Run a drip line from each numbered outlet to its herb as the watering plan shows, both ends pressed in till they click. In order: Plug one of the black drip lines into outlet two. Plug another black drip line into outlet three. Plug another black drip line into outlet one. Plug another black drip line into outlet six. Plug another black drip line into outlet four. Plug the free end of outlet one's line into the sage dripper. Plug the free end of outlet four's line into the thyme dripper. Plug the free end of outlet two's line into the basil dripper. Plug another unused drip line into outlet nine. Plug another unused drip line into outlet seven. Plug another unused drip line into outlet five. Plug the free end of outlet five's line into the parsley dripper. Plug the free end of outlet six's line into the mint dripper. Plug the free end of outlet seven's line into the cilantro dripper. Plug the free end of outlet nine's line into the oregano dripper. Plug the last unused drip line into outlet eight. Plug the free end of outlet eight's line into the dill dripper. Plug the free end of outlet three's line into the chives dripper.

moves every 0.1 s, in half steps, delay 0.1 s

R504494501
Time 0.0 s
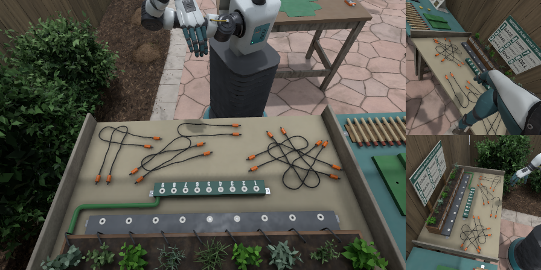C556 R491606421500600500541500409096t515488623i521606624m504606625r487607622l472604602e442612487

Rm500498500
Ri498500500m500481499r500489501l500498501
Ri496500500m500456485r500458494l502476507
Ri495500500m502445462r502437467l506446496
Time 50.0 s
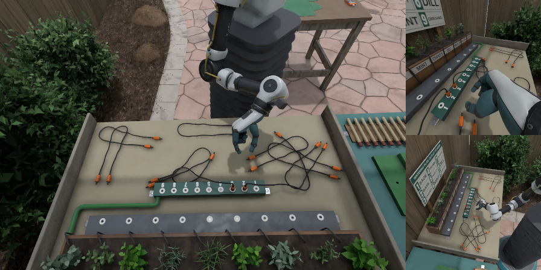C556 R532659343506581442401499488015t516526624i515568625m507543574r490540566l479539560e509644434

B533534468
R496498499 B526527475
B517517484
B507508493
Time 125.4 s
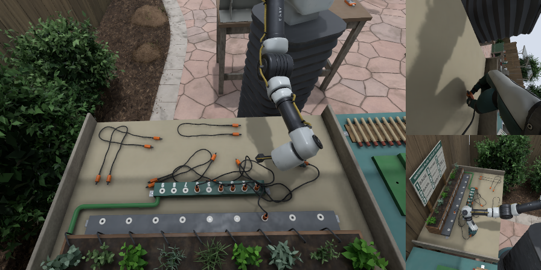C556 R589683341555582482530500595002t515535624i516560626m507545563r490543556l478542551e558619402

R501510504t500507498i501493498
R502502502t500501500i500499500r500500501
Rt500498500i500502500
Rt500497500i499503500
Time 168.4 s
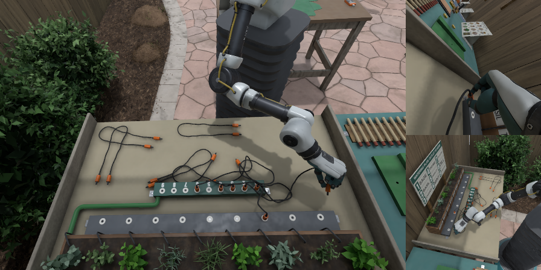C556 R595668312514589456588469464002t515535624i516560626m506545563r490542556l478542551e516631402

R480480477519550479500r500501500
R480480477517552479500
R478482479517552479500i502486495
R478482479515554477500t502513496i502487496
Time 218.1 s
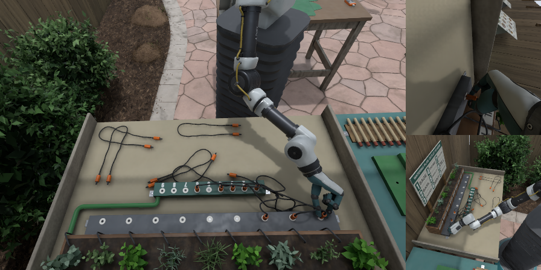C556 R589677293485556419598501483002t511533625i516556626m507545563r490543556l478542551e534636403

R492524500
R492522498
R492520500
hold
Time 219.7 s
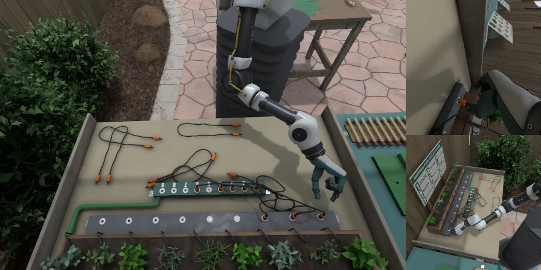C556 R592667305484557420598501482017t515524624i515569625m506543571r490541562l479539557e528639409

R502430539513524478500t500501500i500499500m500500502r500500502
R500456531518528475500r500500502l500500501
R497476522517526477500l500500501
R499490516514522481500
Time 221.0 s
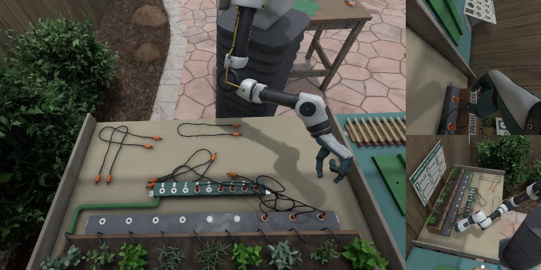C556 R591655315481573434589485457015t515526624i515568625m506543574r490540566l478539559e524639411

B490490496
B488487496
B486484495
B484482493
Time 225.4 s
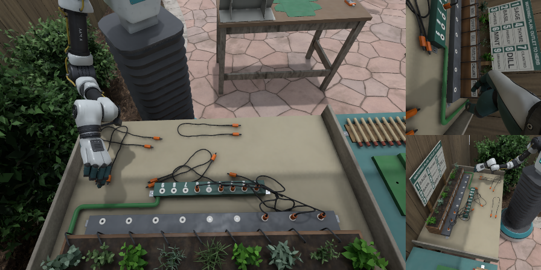C556 R408655315464573441575484435015t515526624i515568625m506543574r490540566l478539559e369639425

R497498505502512490500
R495500505501520484500
R492502507500526480500
R490504510501534474500
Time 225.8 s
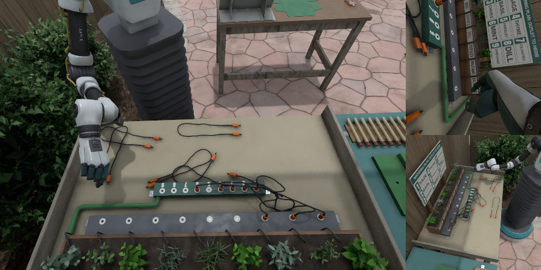C556 R407656315465576446567479428015t515526624i515568625m506543574r490540566l478539559e369639426

R487504512502540470500
R485506511501544465500
R485508513499546465500
R485508513497548465500
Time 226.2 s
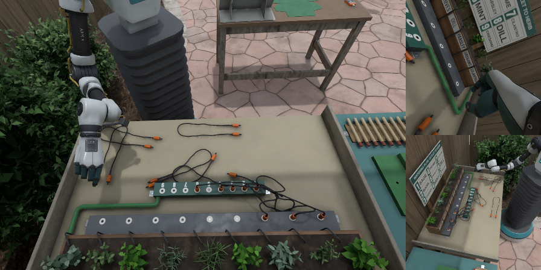C556 R405658318469584456538469413015t515526624i515568625m506543574r490540566l478539559e371640427

R485510515496548462500
R483510515496548462500
R483510515495550464500
R483510515493550466500
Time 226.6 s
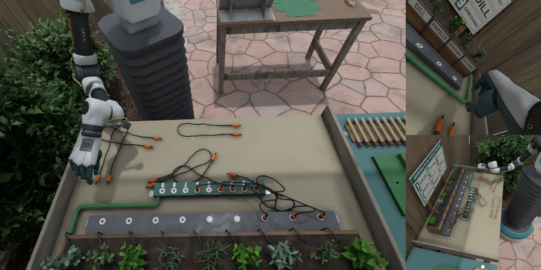C556 R401661321478590463499462408015t515526624i515568625m506543574r490540566l478539559e372641429

R485512515491548465500
R484512517491548465500
R484512517491548465500
R486512517491550467500
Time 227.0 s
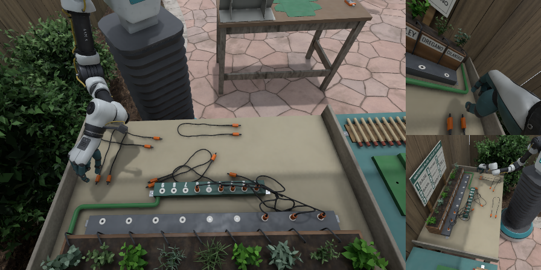C556 R398663324489592464459462417015t515526624i515568625m506543574r490540566l478539559e375643431

R486514516489550467500
R486514516489550467500
R486514517489548467500
R486514517486550468500
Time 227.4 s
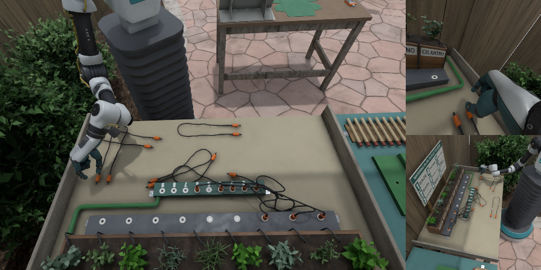C556 R395667326497591459426471440015t515526624i515568625m506543574r490540566l478539559e378643432

R488516520486550468500
R488516518486552470500
R490516518486550470500
R490518518485548472500
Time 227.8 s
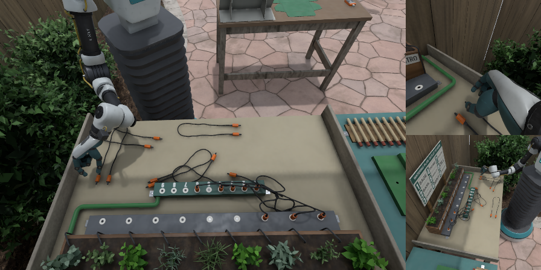C556 R392670330501587451405485472015t515526624i515568625m506543574r490540566l478539559e381644432

R492518517487542477500
R495524513492532482500
R498530508494522489500
R499530506497512493500
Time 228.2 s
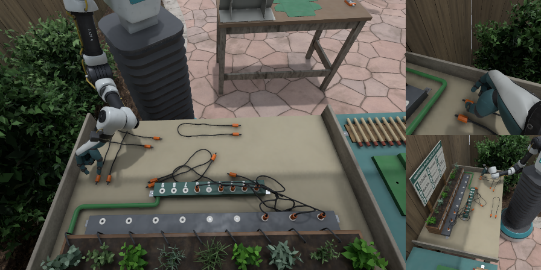C556 R391675332500583444400499498015t515526624i515568625m506543574r490540566l478539559e383644432

R500526502
R500514502
R502504502
hold
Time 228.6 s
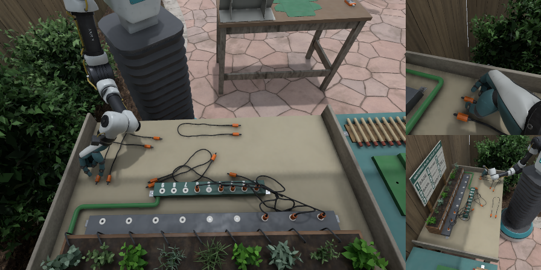C556 R390680332500582443400501502015t515526624i515568625m506543574r490540566l478539559e384645432

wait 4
R500496500
hold
R500496500
hold
hold
R502506500
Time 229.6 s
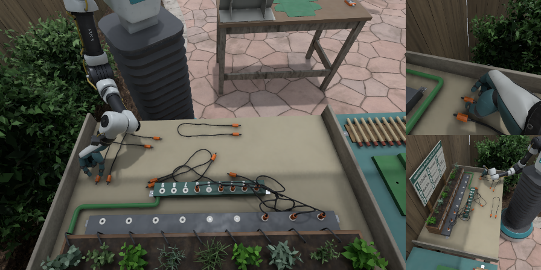C556 R390680332500582443400501502015t515526624i515568625m506543574r490540566l478539559e384645432

R502516500
R504522501
R504524501t500505500i500495500
R503520503
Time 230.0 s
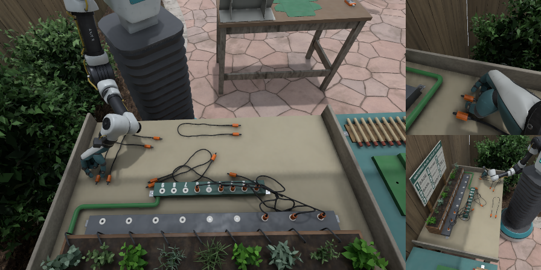C556 R390684332500582443400501502015t515526624i515568625m506543574r490540566l478539559e385645433

R502514502t500505500i500495500
Rt500504500i500494500
R502504502500502500500t500504500
Rt500505500i501493500
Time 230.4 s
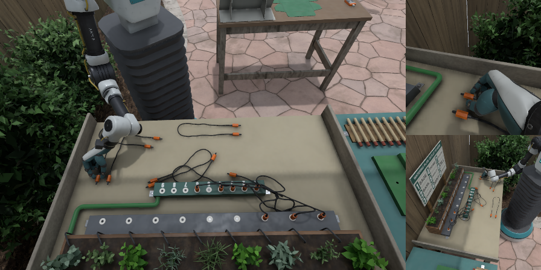C556 R390686332500582443400501502007t515531625i515563626m506543574r490540566l478539559e386645433

Rt500505500i501492500
Rt499500500i501492499
Rt500504499i501494498
Rt500509497i501490496m500500497r500500497l501501498
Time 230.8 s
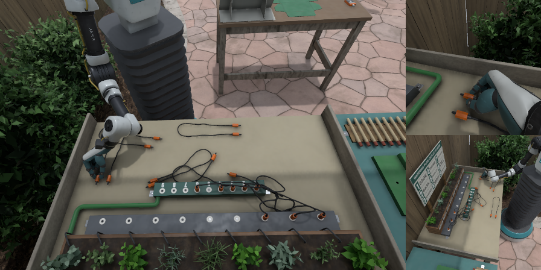C556 R390685332499582442400500503003t516533625i516559627m506543574r490540566l478539559e386645433

hold
Rt500510497i501489497m500500497r500500497l501501497
R502496500t501515495i503485495m500500497r500500497
R502484502t501517495i503483494m500500497r500500497l500500498
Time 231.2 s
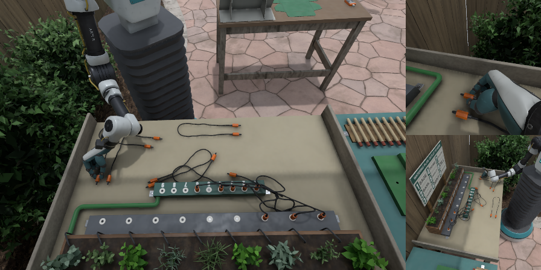C556 R391686332499582442400501503002t515534625i516559626m506543571r490540563l479540556e386645433

R504468501502496500500m500500497r500500497l500500498
R506456499502490502500t501512496i501488495m500500497r500500497l500500498
R511458496502480509500t502508497i501492497m500500497l500501498
R518466494505470513500m500500497r500501498l500501498
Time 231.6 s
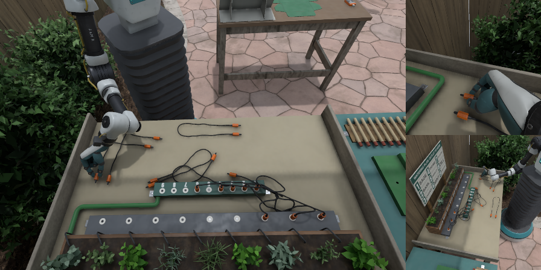C556 R391680332501583444400500498002t515534625i516558626m506544567r490540559l479540554e385645433

R524474491507462516500m500501498
R529476488508456520500r500501499
R531474488508452522500
R531476488508452522500
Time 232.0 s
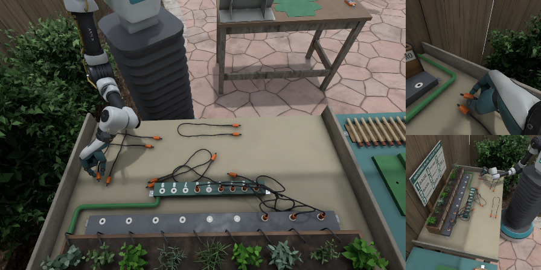C556 R396675330505586449405488471003t515534624i516559626m506544565r490541558l478541552e384645434

R533476489508452522500
R533478489507452524500
R535478489505454524500
R535478491505454524500
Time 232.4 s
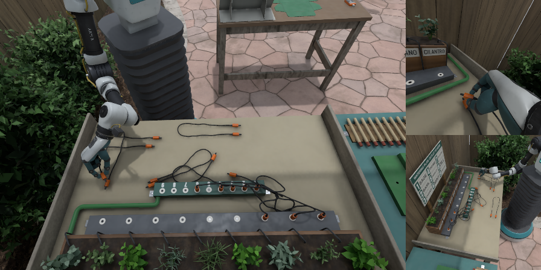C556 R403671328507589456423477441003t516534624i516559626m506545565r490541558l478541552e383645435

R537478489505452524500
R537478489503452525500
R537480489503454525500
R539480492501454525500
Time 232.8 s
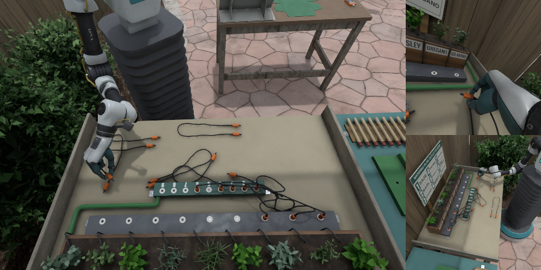C556 R410668326505592460451468419003t516534624i516559626m506545565r490541558l478541552e382645435

R539480492501454525500
R538482494500454527500
R540482492499454526500t501509498r499501500
R540482494497454526500
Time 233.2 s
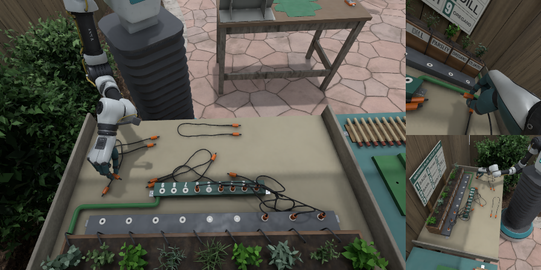C556 R417664324500593462485463408003t516534624i516559626m506545565r490541558l478541552e383645434

R538484494497454526500
R538484494494454527500
R540484494492454527500
R540484494492454527500
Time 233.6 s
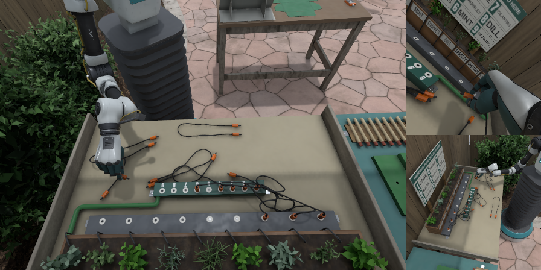C556 R425662322496591458522460411003t516534625i516558626m506545565r490542558l478541552e384645433

R540484494492454527500
R540486496490456527500t501511497i501491497r500501499
R540486496488456526500t501513496i501489497m500500499l500501499
R540488496486456526500t501511497i501491497r500501498
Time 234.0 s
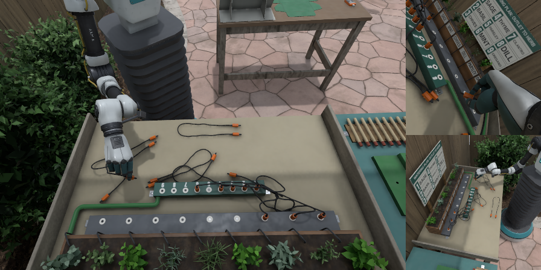C556 R432659321493587451555462425003t516534625i516558626m506545565r490542557l478541552e386644431

R540488496484454527500t501512496i502489496m500500498
R537490498484456527500t500510497i501490497
R537490498484456525500t500512496i502489496
R537492498482456525500t500510497i502490497
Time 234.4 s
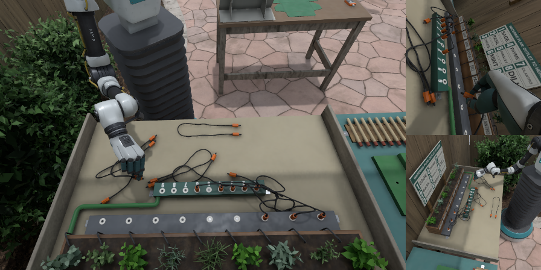C556 R440657319494580440581468450002t517534625i516559626m506545563r490543556l478542551e388644428

R537492498480456526500t500512496i502488496
R535494497480458526500t500513496i502487496
R535496497480458524500t500515495i502486495
R533498497481456523500t500516495i502484495
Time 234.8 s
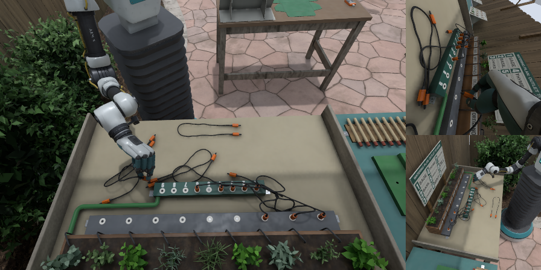C556 R448656318500571429596480480002t517534625i516559626m506545563r490543556l478542551e390643425

R533500499479456524500t500517494i502483494
R531502498479456524500
R527514500482464519500t500514495i502486495
R518534500487474512500t500513496i502487496m500501500
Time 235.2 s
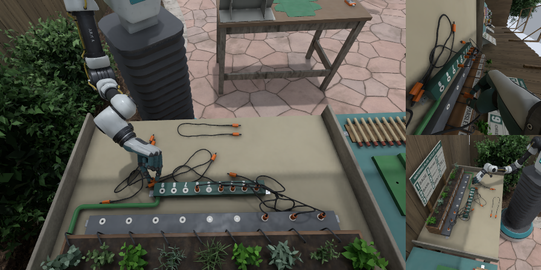C556 R454657317512561421599495511002t516535624i516559626m506545562r490543556l478542551e391641421

R510550502492486507500t500511496i502488496
R505554503t499508498i501491498
R501546504i502491497m500500501r500500501
R502532502m500499502l501500501
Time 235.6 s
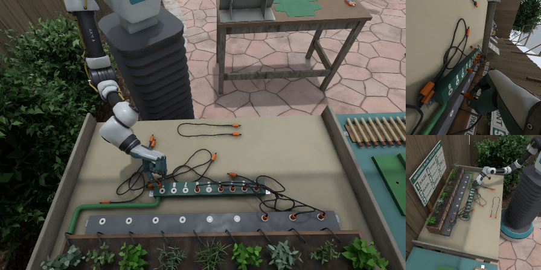C556 R457667317516558420598500520003t516534625i515559627m506545562r490543556l478542551e392641421

R500516502
R502506502
hold
Rt501510497l500499500
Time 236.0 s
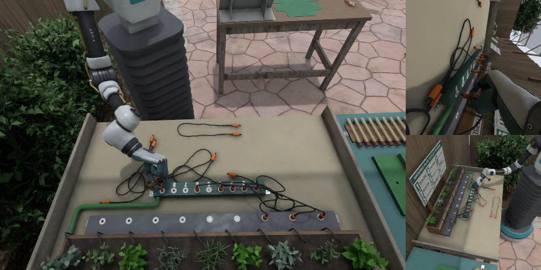C556 R457671317517558420598500520002t515534625i516558626m507544564r490543557l479542552e393641421

hold
hold
hold
R498502502493498496500
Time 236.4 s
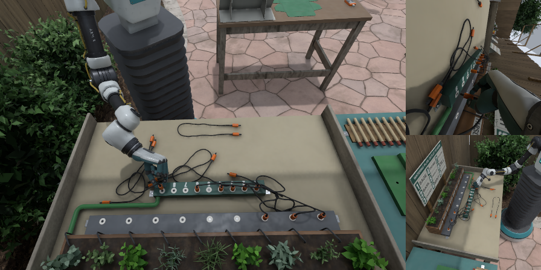C556 R457671317516558420598500520002t515534625i516559626m507544564r490543557l478541552e393641421

R496506501490498492500
R495510503491500494500
R499508504
R502508502t502509497
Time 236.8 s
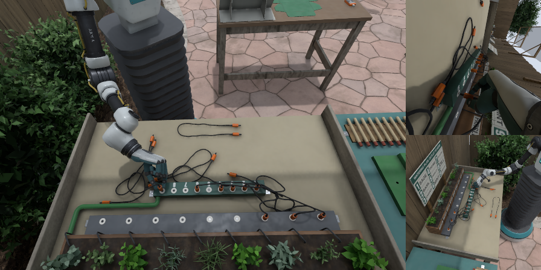C556 R456672317519553417598497521002t515534625i516559626m507544564r490543557l478541552e391642422

R502504502
R502500502
R502500502
R502502502
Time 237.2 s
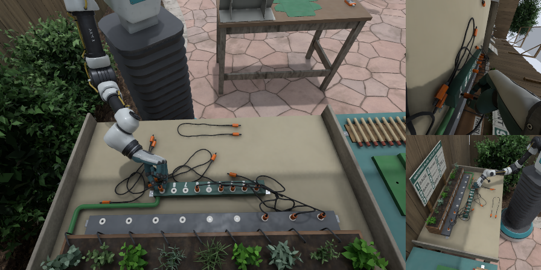C556 R456673317519552417598497520002t516534624i516559626m507544564r490543557l478541552e391642422

hold
R500502502
R500504502t502511497
R500506502500500500500t503512497i501489497m500500499l500501500
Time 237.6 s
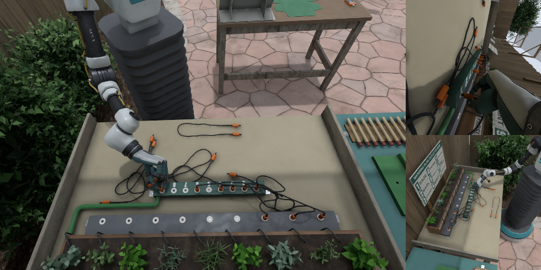C556 R456674317519552417598497520002t515534624i516559626m507544564r490543557l478541552e391642422

R500508502t503513496i501487496r500500499l500501499
R500510502t503514496i502485495m500501499
R500510502t504516495i503483494
R502508502
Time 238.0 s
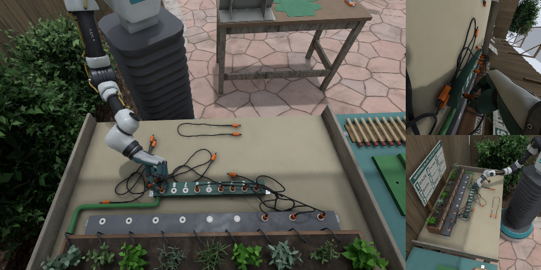C556 R456675317519552417598497520002t515535624i516559626m507545563r490543557l478542551e391642422

R502508502
hold
hold
hold
R500508500t506523491i505476490
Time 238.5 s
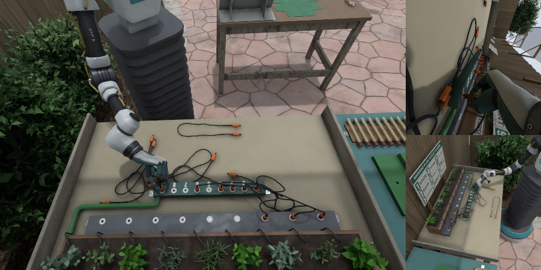C556 R456675317519552417598497521002t514535624i516559626m507545563r490543556l478542551e391642423

R498510500t507528488i506471486
R496512501t507529487i506470486
R494516501
R494518501
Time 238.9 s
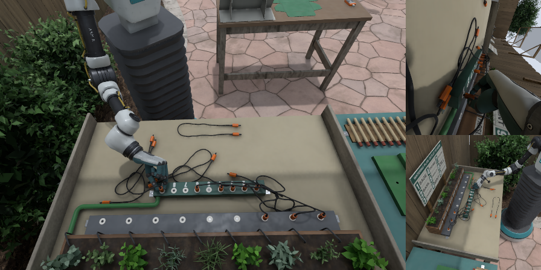C556 R456675317519552416598497521001t514536624i516559626m507545563r490543556l478542551e391642422

R494522501
R493524503
R493524503
R494522501
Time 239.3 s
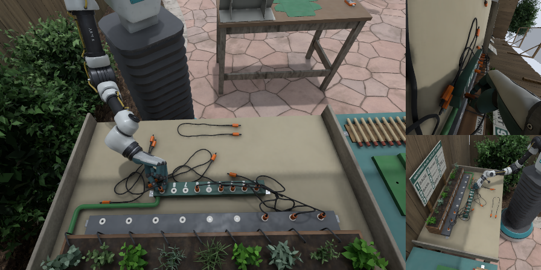C556 R455676317520551416598496521000t514537624i515559626m507545563r490543556l478542551e390642422

Rt507526489
hold
hold
R496510499t504513495i503483494
R498504502t500499500i500499500
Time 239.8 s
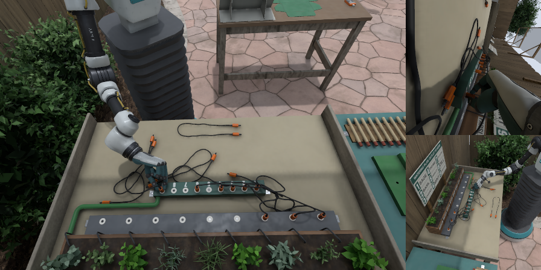C556 R455677317520551416598496521000t514538624i515560627m507545563r490543556l478542551e390642422

R500498502t500498500i500502500
R502494502t500495500i500503499
R499488512t500489500i499508498m500500502r500499502l500499501
R497482526i500508498m500497504r500499504l501498505
